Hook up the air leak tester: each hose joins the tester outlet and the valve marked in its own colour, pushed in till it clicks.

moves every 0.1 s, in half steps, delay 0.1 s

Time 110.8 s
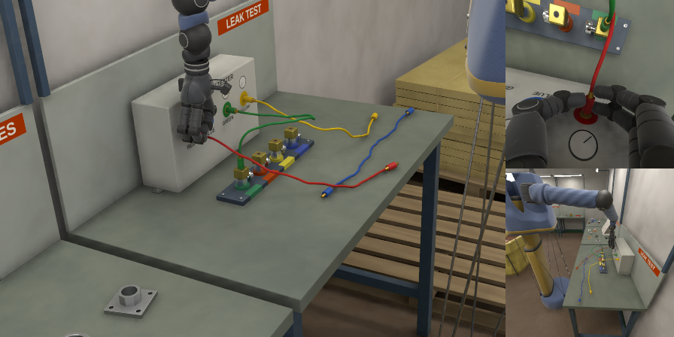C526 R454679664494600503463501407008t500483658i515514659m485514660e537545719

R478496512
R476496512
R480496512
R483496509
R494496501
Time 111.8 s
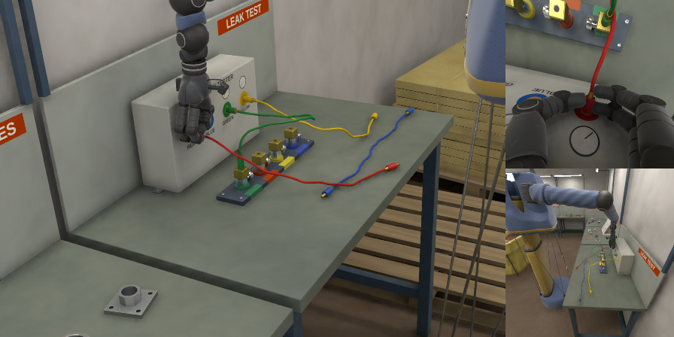C526 R453679665494600503463501407008t500484658i515514659m485514660e536545719

R504496497t500511494i500490496m500489494
R500498498t500508496i500493497m500492496
Rt500500499i500501499m500501498
R502498498t500493501i500508500m500508499
Rt500492502i500509501m500509500
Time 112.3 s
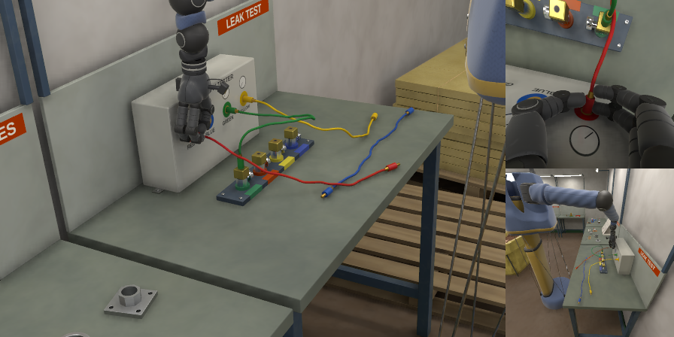C526 R453679665494600503463501407010t500482658i515515659m485515660e536545719

R504494497t500495501i500505501m500505500
R503484495t500491501i500509500m500509500
R505472493t500489500i500511500m500511500e500484502
R510456486500504500500t500491500e498476500
R518440477500510500500e503472506
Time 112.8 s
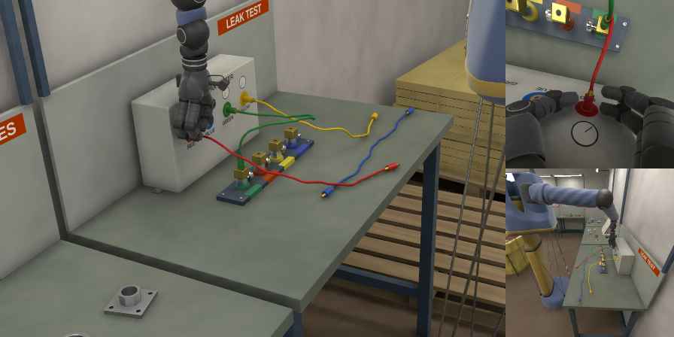C526 R454676665494600504462501407037t500469659i515529660m485529660e537544719

R532428460500518500500
R549430443500526500500
R564442432500530500500
R579464426500534498500
R591486426502534498500e486472488
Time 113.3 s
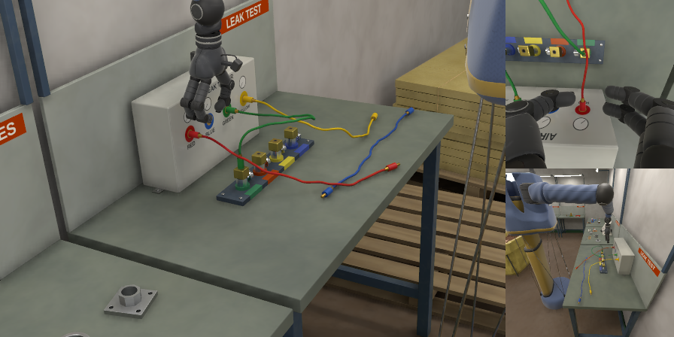C526 R466659651494600505443500418044t500466659i515532660m485532660e539536722

R597502429502534500500e481470485
R602508432500534500500e490496491
R608514443500536498500
R608520469500536498500e498494498
R610530493500534498500e510496512
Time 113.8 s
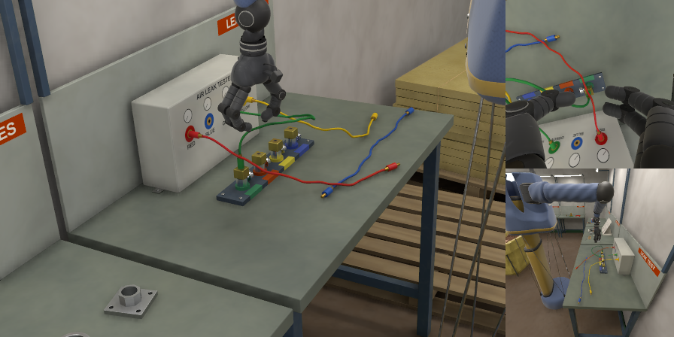C526 R493661635495600507419500441044t500466659i515533660m485533660e536534719

R611536511500534500500e530520531
R613542521500534498500
R614540527500534498500
R610540528502534500500
R604540529502536500500e549540540
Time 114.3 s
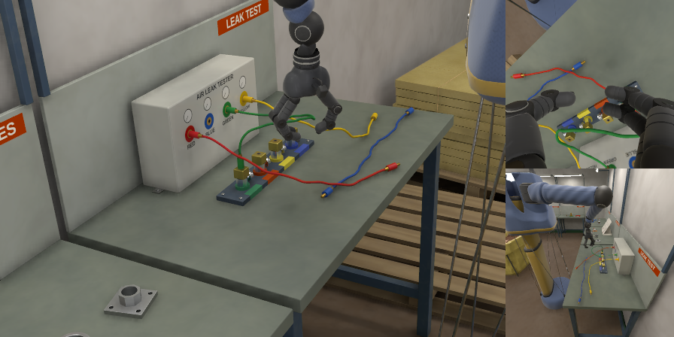C526 R523672640498600508405500470044t500466659i515533660m485533660e543540726

R596540530502534500500e551536540
R587538536502534500500e563538546
R582536539502532498500e577550550
R578534542502532498500e584544553
R578536543502534500500e583532549
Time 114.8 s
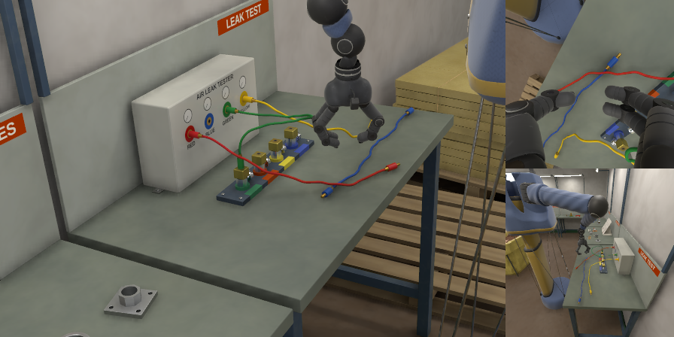C526 R548683650501600510400501502044t500466659i515533660m485533660e558552737

R580536543502534502500e587526546
R582536543502534500500e593524545
R578534540502532500500e593520543
R571532537502530500500
R556524529500524500500e591518531
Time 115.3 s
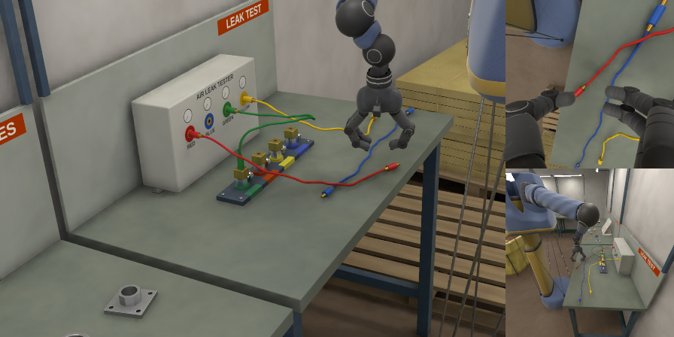C526 R569694662504599510406500533044t500466659i515533660m485533660e580559747

R536514518500516500500e584524526
R517506507500508500500e555518515
Re525506506
hold
R501498496
